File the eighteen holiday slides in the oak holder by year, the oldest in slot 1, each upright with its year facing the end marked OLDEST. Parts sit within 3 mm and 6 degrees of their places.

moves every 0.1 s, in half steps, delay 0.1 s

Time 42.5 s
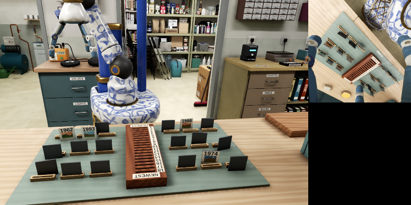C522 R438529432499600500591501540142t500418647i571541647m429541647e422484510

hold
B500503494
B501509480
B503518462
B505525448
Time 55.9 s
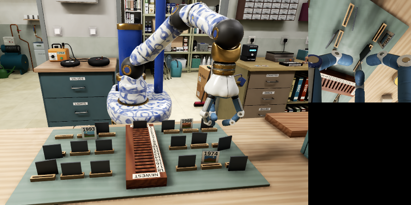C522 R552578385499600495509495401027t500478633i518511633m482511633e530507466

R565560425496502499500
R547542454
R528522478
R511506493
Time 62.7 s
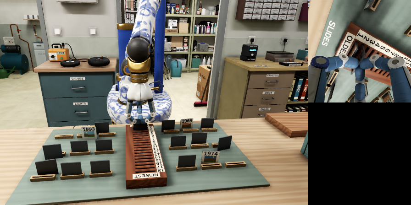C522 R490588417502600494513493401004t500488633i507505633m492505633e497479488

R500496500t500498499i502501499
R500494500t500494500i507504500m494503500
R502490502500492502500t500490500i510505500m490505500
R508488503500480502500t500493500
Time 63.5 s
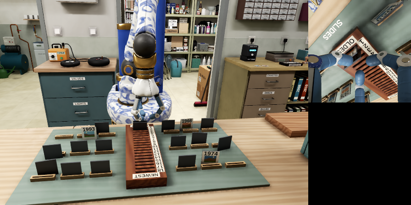C522 R497585420501600495560496420026t500479632i518511633m482511633e492477490

R553500518502392504500e496498502
R550498516502392504500e498500500
R550498516502392504500
R551500518504392503500
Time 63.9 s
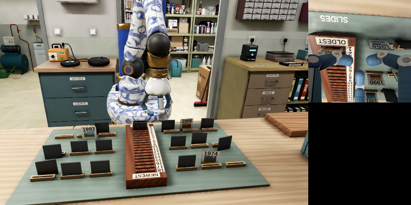C522 R508585424500600498599500487027t500479632i518511633m482511633e492477491

R551500518504392501500
R551500518504392500500
R551498518504390500500
R551498518506390499500
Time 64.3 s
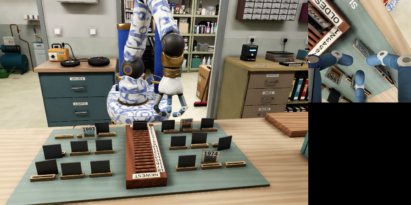C522 R519585428499600501578500563027t500479632i518511633m482511633e493477490

R550500516506392497500
R550500516506394497500e520506496
R546508516504400498500e524506495
R542514515503412496500e521508493
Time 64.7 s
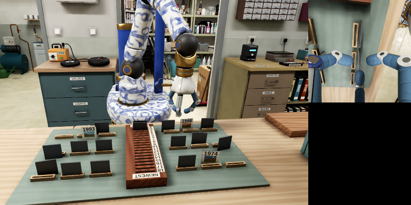C522 R529586432497600504512496599027t500479632i518511633m482511633e497479489

R527516509503440496500
R515512504502468498500
R506506501500486498500
hold
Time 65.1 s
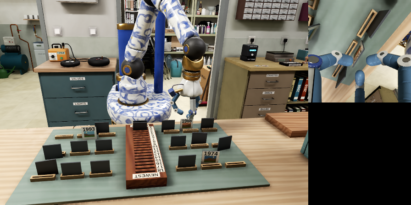C522 R534589433498600505481495598027t500479632i518511633m482511633e500480488

R498500500
hold
hold
hold
R500504502502500500500t500506500i496497500m504497500
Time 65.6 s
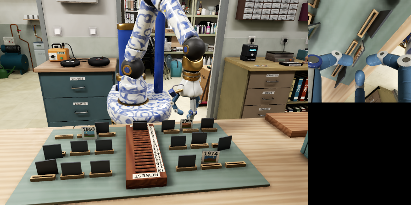C522 R533589433498600505481495598027t500479632i518511633m482511633e499480488

R500508502
R500516500502500500500i496497500m504497500
R500522500t500504500i495498500m504497500
R500522500t500503500i495498500m504498500
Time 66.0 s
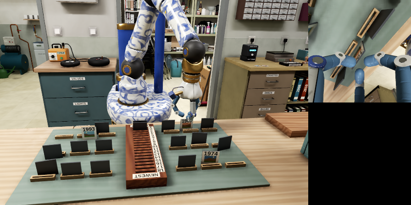C522 R534592433498600506481494598016t500485632i514508633m486508633e501481486

R500516500t500503500i495498500m505498500
Rt500504500i495497500m505498500
Rt500504500i495497500m505497500
Rt500504500i495497500m504497500
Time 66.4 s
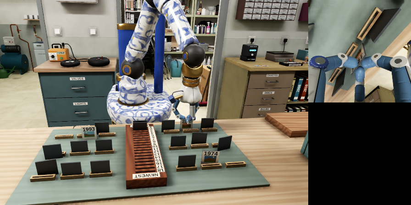C522 R534594433498600506481494598006t500489633i509506633m491506633e502481486

Rt500499500i495497499m505497499
R500496500t500501499i498498498m502499498
R500492500t500504497i495497495m505497495
R500484500t500507496i492495493m507495493
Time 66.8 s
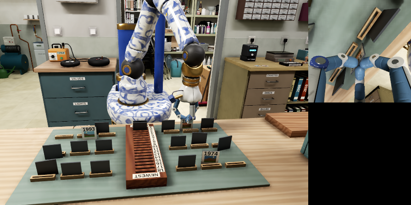C522 R534593433498600506481494598003t500488633i507504633m493505633e502481486

R500474500500502500500t500508495i491495492m509494493
R494452499500512500500
R487430496500526502500i492494493
R474424489502552502500
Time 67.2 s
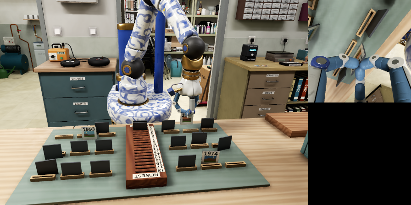C522 R532583433499600506490494599001t500490632i506505632m494505632e496479489

R462434483502576502500
R455460479502594504500
R451484480502602504500
R451496478504606503500
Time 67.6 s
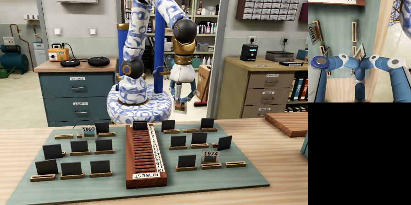C522 R524574429502600507552493585001t500489632i506505632m494505632e489477491

R449500478504606503500e498498498
R449500478504606503500e500500498
R449500478504604503500e496500499
R449500478504604501500e492500497
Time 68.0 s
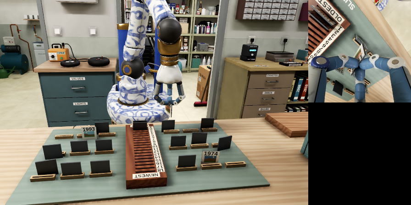C522 R513574424506600507597493524001t500489632i506505632m494505632e488477490

R449500478504606501500e492498499
R451500478504606500500e492498499
R449500478504606500500e492498499
R449500480504604500500e492498501
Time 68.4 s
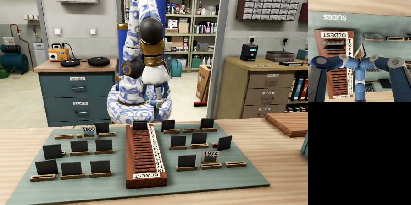C522 R502574419510599504585493448001t500489632i506505632m494505632e487476490

R451502480502604498500e492500501
R453508480502600498500
R458516483502590498500
R468530488502564498500
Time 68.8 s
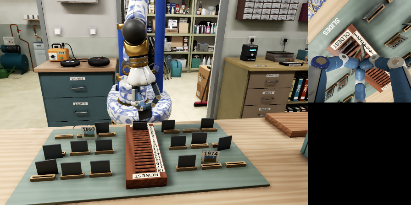C522 R492576415513599497530493405001t500489632i506505632m494505632e486476490

R483540492500538500500
R493536495498518500500
R498522498
R498510502500500500500
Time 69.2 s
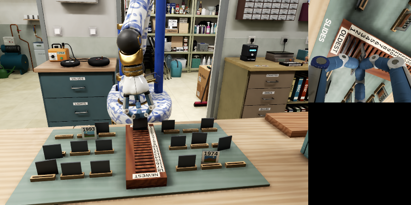C522 R490583413512599494512493401001t500489632i506505632m494505632e490478486

hold
R502500500
hold
R500500500
R500506500502500498500
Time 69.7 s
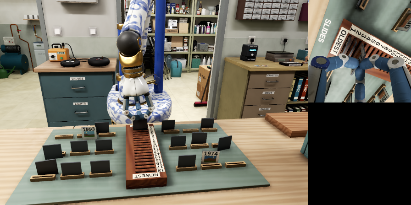C522 R490583414512599495512493401001t500489632i506505632m494505632e491478486

R498514502503500496500
R496520500
R494520499
R498516500499500508500
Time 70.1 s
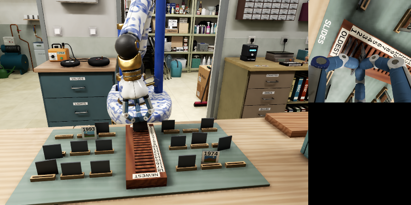C522 R490586414514599496512495401001t500489632i506505632m494505632e493479483

R506512501498500514500
R510508501498500516500
R508504501498500514500
hold
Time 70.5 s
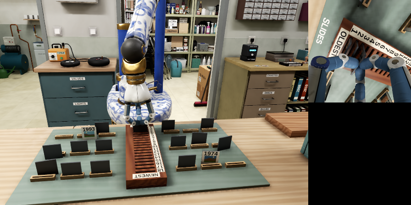C522 R490589414505600495513494401001t500489632i506505632m494505632e497480484

hold
R500500500500500502500
hold
hold
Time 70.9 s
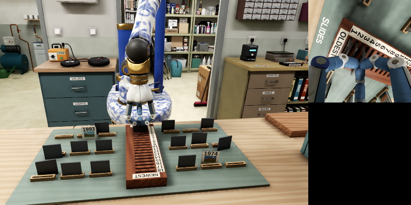C522 R491589414502600494513494401001t500489632i506505632m494505632e497480484

Rt500505497i494496495m506496495
R500498500t500502499i498498498m502498498
R500496500t500499500i501500500m499500500
Rt500498500i501501500m499501500
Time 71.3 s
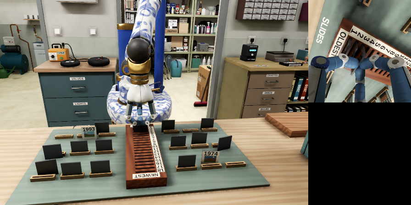C522 R491589414502600494513494401003t500489632i507505633m493505632e497480484

R500496500t500498500i501501500m498501500
R502492502t500498500i502501500
R509488505t500494500i507503500m494503500
R522488511t500490500i510505500m490505500e496494519
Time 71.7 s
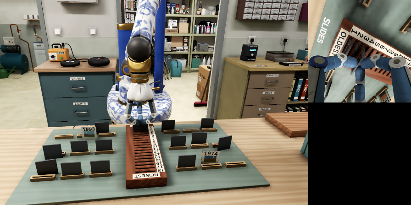C522 R491587414502600494513494401009t500486633i509506633m491506632e496479486

R552490528t500493500e496492533
R582494544e491490543
R595502553498500502500e497494539
R591512549
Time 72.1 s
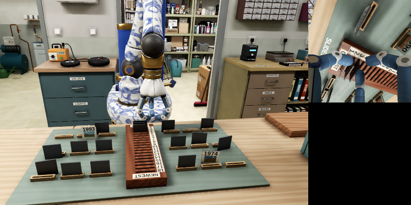C522 R506586423501600493513493401026t500479633i518511633m482511632e495477493

R565516536
R535514520
R513508508
R504502501500500500500
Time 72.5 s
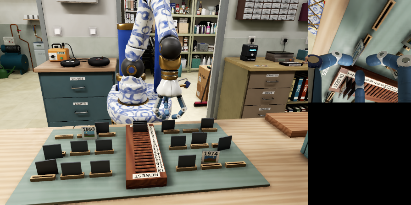C522 R516589428500600493513493401026t500479633i518511633m482511632e498478495

hold
hold
hold
hold
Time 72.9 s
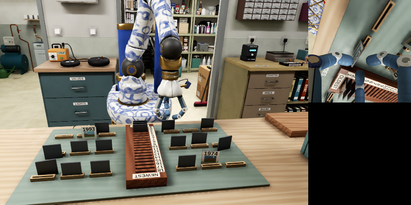C522 R516589428500600493513493401026t500479633i518511633m482511632e498478495

hold
hold
hold
R500504500500498500500t500505500i496498500m503498500
R500508500t500506500i495497500m504497500
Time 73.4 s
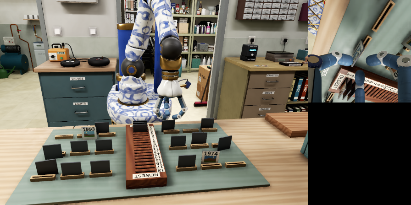C522 R516589428500600493513493401026t500479633i518511633m482511632e498478495

R500514502
R500520502t500504500i495497500m504497500
R500518500500498500500t500504500i495497500m504498500
R502514498t500504500i495497500m504498500
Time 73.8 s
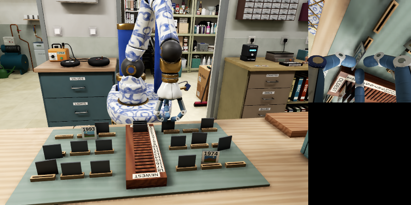C522 R516592428500600493514493401014t500485633i512508633m486508633e501479494

Rt500504500i495497500m504498500
Rt500505500i495497499m504497500
Rt500499500i495497499m504497500
Rt500500499i497498499m501500500
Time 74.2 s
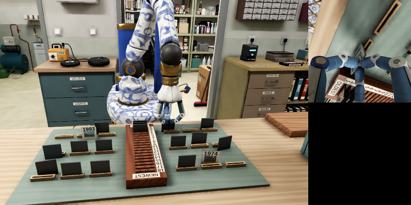C522 R516594428500600493515493401005t500489633i508505634m490506633e502479494

R500496500t500503497i496497496m503498497
R500492500t500507496i494496494m506497495
R500484502t500508495i491494492m508495493
R498472500t500507496i492494493
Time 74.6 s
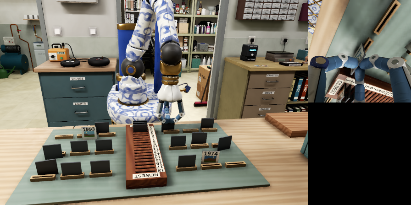C522 R516592428500600493515493401002t500489632i506505632m492505632e500479494

R485446490502500498500
R467426478501500496500
R438426459501502492500
R414440444503502490500
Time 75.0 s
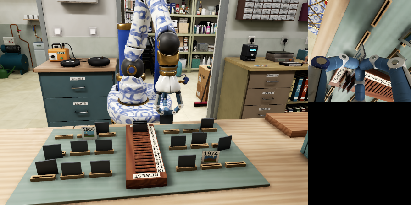C522 R512580425503600494514493401002t500490632i506505632m492505631e486476495

R406466437503500490500
R412488440501500490500
R438504457499502492500
R465514476
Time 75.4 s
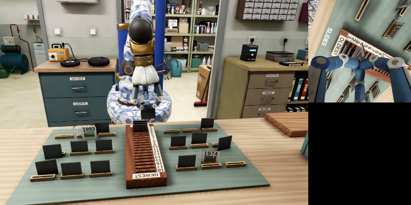C522 R493574412511599495513494401002t500490632i506505632m492505631e491477488

R487530490500500500500
R498542496
R500538500e522510483
R498524502e515506490
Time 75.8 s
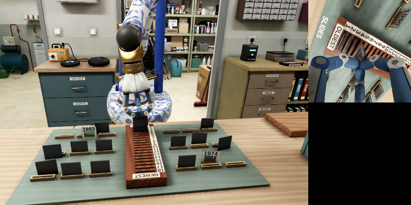C522 R491581410512599496513494401002t500490632i506505632m493505631e496480483

R500510502
hold
hold
hold
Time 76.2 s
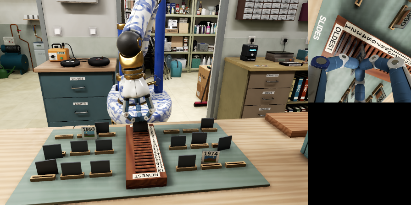C522 R491583410512599495513494401002t500490632i506505632m493505631e497480482

R500506500500500498500
R498514500501500496500
R496520500
R494522501
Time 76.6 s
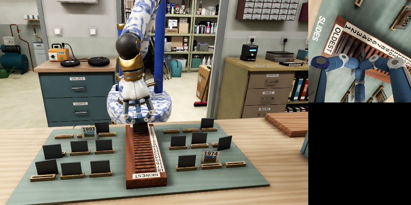C522 R490586410514599496513494401002t500490632i506505632m493505631e497481480

R498518502499500506500
R506512501498500514500
R510506501498500516500
R508504501498500514500
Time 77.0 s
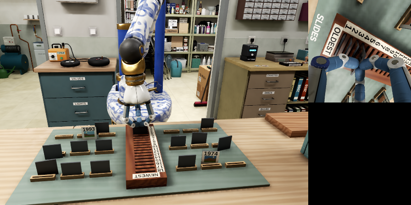C522 R491589411506600495513494401002t500490632i505505632m493505631e501482481

R504502500499500508500
hold
hold
hold
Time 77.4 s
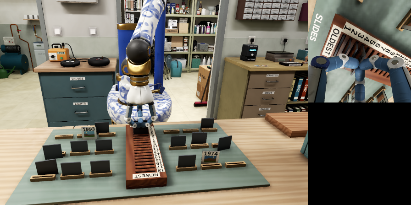C522 R491589411503600495513494401002t500490632i505505632m493505631e502482481

Rt500505497i494495495m505496496
R500498500t500502499i498498499m502499499
R500496500t500499500i501500500m499500500
R500496500t500498500i501501500m499501500
R500494500t500498500i502501500m498501500
R500494500t500498499i502501499
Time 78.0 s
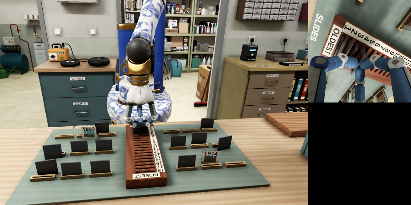C522 R491588411503600495513494401005t500488632i507506633m491506632e502482482

R506490503t500494500i507503500m495503500
R521488509t500491500i510505500m492504500
R553488520500502502500t500493501i509504501m492504501e510496531
R582490530i506503500e519498540
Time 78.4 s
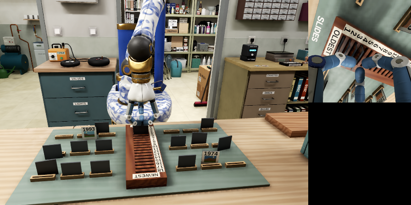C522 R494586412502600494513494401019t500481632i514509632m486509632e502481486

R605494537500502502500i503501500e522500544
R614498540500502500500e525502541
R618500542500502500500i501500500e533508538
R620500543500502500500e539512537
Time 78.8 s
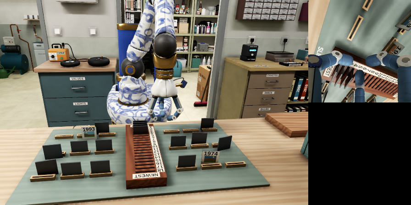C522 R517585420501600494512494401026t500479633i518511632m482510633e508482495

R620500543500504500500
R618500542
R610508539500502500500
R597516534
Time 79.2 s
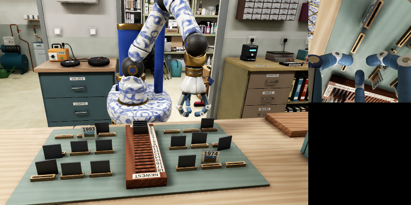C522 R542585429500600493510494401026t500479633i518511632m482511633e518486502

R565518524500502498500
R536514512e521514507
hold
R502502500
